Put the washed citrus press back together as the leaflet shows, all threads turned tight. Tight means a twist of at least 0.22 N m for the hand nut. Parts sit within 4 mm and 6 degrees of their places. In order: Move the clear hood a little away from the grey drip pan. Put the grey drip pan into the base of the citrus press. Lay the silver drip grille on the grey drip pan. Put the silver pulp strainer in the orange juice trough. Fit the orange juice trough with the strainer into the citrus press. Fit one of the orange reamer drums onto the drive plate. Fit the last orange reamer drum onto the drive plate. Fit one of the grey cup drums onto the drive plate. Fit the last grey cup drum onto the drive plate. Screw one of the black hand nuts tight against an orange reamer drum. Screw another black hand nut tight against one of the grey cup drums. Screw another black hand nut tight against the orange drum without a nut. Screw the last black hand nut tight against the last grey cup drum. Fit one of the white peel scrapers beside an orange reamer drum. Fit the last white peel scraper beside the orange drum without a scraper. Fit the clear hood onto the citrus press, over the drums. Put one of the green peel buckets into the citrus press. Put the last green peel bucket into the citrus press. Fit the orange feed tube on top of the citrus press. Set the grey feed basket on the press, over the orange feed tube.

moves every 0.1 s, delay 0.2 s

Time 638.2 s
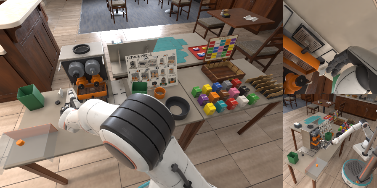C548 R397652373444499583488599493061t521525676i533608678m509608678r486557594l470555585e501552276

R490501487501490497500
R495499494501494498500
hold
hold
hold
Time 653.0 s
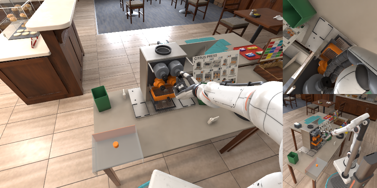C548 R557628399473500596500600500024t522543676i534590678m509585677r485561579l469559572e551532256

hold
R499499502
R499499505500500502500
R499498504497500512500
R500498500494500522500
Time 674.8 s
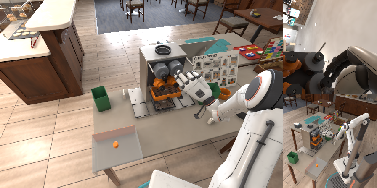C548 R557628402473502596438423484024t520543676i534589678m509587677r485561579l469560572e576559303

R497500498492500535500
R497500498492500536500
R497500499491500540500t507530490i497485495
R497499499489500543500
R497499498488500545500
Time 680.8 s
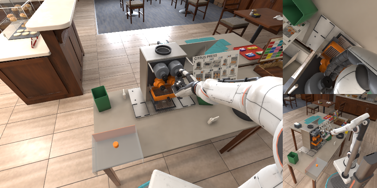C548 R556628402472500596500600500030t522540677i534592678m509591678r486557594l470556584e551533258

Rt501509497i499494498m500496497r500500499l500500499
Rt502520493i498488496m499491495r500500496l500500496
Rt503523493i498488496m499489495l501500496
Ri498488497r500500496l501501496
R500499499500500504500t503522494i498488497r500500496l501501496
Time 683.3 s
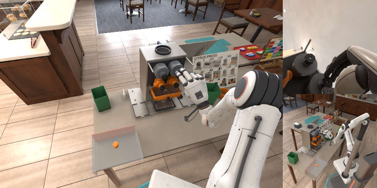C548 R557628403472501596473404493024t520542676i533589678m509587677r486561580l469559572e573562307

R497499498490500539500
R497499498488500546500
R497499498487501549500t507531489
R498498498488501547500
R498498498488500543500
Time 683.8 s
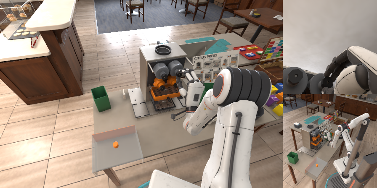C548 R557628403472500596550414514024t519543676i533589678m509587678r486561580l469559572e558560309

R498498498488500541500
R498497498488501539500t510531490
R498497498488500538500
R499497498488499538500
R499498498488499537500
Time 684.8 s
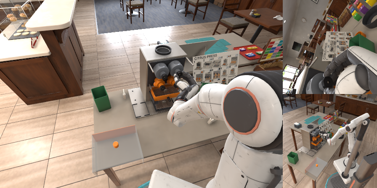C548 R556628403473498596589538526023t513544675i535589678m508589678r486561580l469559572e546536274

hold
hold
Rt511527491
R499501498499500502500t506513496i498493498m500491497
Rt500499500i500501500m500500501
Rm500501500
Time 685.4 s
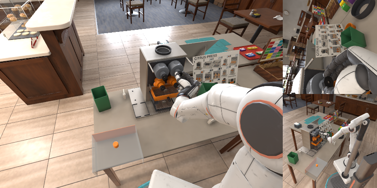C548 R556628403473499596584549524024t520545676i535588678m509591678r486561580l469559572e547535269

Rt500498500i500502500m500501500
R500500499500499500500t500498500i499501500m500502499
R501500496499499501500t500497500i499502500m500503500
R504500486497500508500t501494500i499505499m500505499r500498506l500499502
R507500476496500516500i498505499m500503499r500498505l501497508
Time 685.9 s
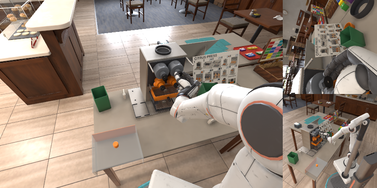C548 R556628402472500596583551524031t520541676i535593678m509594679r486561580l469559572e547535268

R507499474496500517500r500496506l500498506
R506499479496499513500i499501501r500498507l501497505
R504499488497499507500r500499506l501498504
Ri500499500r500500506l501498504
R500500499l501500503
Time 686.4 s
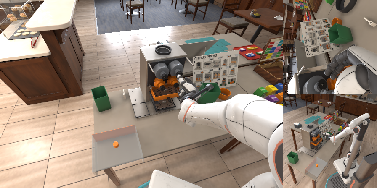C548 R559628392473499596568570520040t520536676i534598678m509597678r486557589l469556579e548532254

R500500499500500500500r500500503l501501502
R502501499500500499500t501501500i500497500m500498500l500501502
R511509500499497493500t501503500i500496500m500496500
R522519500498493486500l500500501
R531528497496490482500t500503500
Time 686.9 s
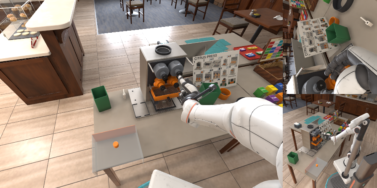C548 R560629392472500596569569520038t521536676i533595678m509596678r486557594l470555584e549532255

R534535494495488480500t500504499i500498499m500498499r500500499l501500499
R537540491495486481500t500500501i500500501m500499500r499500500l501500500
R539543489495484482500t500501500i500499500m500499500r500500499
R540540490497482483500t501508498i500496499m500496499r500501497l500501497
R540537491499481484500t500501500i500500499m500500501r500501500l500500501
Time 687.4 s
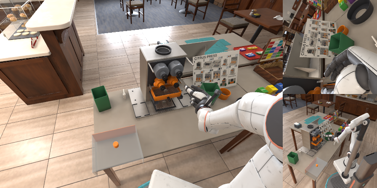C548 R576648389453520586582545534031t521540676i534592678m509592677r486557594l470555584e560537273

R540533491500479485500t500498501i500502501m500501501r500500501l500500501
R539529491502477485500i500503501
R537524492503476484500
R535521492504475484500
R531516493504475484500
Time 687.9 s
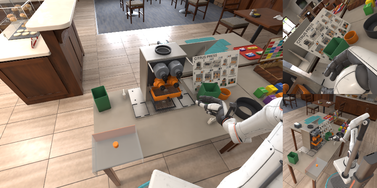C548 R597669383429538559568519570031t521540677i533593678m509592678r486557594l470555585e587552285

R528513494504476483500
R525509496504475482500
R524507496503475481500
R522505496502474480500
R521503496501474480500
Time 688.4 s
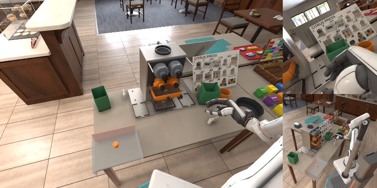C548 R610677379423556529533498594031t521540677i533593678m509592678r486557594l470555585e602566288

R520502497500474480500
R518501498499475481500
R515500498499478483500
R511499498499482486500
R508499498498486489500
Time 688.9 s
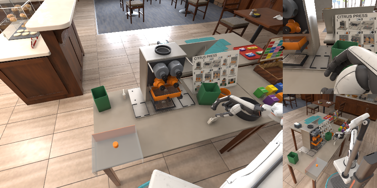C548 R623681375442581495483493598031t521540677i533593678m509592678r486557594l470555585e605573293

R507498499498490491500
R504498499499494494500
hold
hold
hold
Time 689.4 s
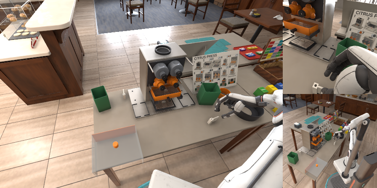C548 R628681374458589483463500593031t521540677i533593678m509592678r486557594l470555585e604575296

hold
R499499500
R498499500
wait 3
R499511499t500506500i500496500m500494500
R499523499
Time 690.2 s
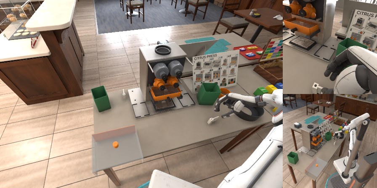C548 R627681374458589483463500593031t521540677i533593678m509592678r486557594l470555585e604574296

R499526499t500506500i500495500m500494500
R500521500t500505500i500495500m500494500
R499517499t500504500i500495500m500494500
R499514499t500505500i500495500m500494500
R500509499t500505500i500495500m500494500
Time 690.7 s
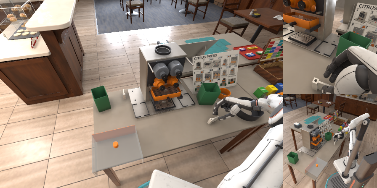C548 R627692374458589483463500593016t522548677i534586678m509584678r486557594l470555585e607581298

R500502500t500505500i500495500m500494500
Rt500505500i500495500m500494500
Rt499500500i500495500
Rt500502499i500499500m500498499
Rt501513496i499496498m500494497r500500498l500500498
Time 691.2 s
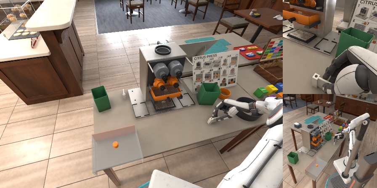C548 R627695374458589483463500593004t522553677i534579678m509576679r486557594l470555585e607582299

Rt502525491i498492496m499490494r500500496l501500496
Rt503531488i497487495m499487493r500500496l501501496
Rt503528489i497487495m499486492r500500496l501501496
Rt503528489r500500496l501501496
Rr500500496
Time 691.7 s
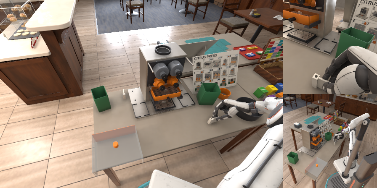C548 R627695374458589483463500593000t522555676i533578678m509575678r486557590l470556581e607582299

Rr500501496l500501497
R499497499r500501496l500501497
R498484499501500500500
R496470500502499499500r499501496l500501497
R487460502504496498500
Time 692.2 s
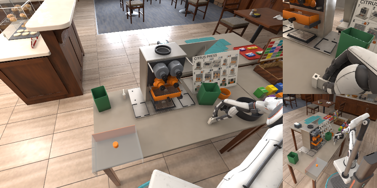C548 R627694374458589483463500593000t522555676i533578678m510575678r486558584l470558576e607580298

R476457503507493497500
R464454503511490496500r500502498l500501499
R454452502514487495500
R447454499516485495500
R443457497517484495500r499502499
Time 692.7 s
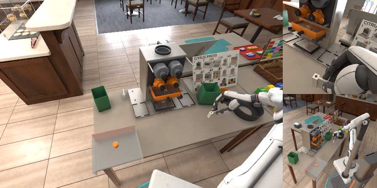C548 R615672376465593492452490587000t522555676i533578678m510575678r486559580l469559573e594560292

R441461495518484494500
R439465494519484494500
R437470491520483494500
R436474490522482493500
R434479490524481492500
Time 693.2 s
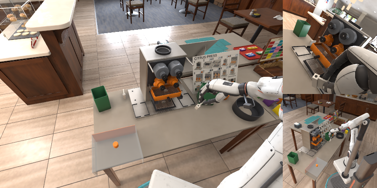C548 R585651375478596517427472562000t522555676i533578678m510575678r485561579l469559572e572541277

R434484491526481491500
R435490493528480491500
R437495497529480490500
R442501503529481489500
R447506509529481488500
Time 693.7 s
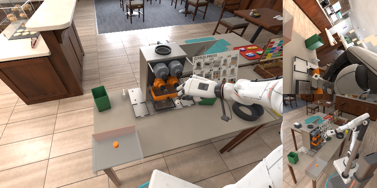C548 R550642373484582554406470517000t522555676i533578678m510575678r485561579l469559572e556534262

R456510514527484489500
R464513517523486490500
R472515517518489492500
R480514515514492494500
R489508509508495496500
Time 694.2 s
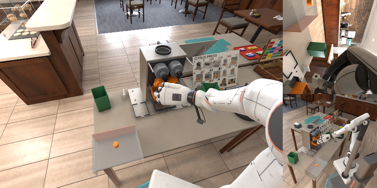C548 R526645381479553582402493479000t522555676i533578678m510575678r485561579l469559572e554535269

hold
R501499499
R501500499
hold
hold
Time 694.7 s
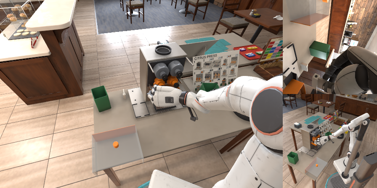C548 R521647385477546586404500473000t522555676i533578678m510575678r485561579l469559572e554536273

R501499499
R502499500
hold
hold
hold
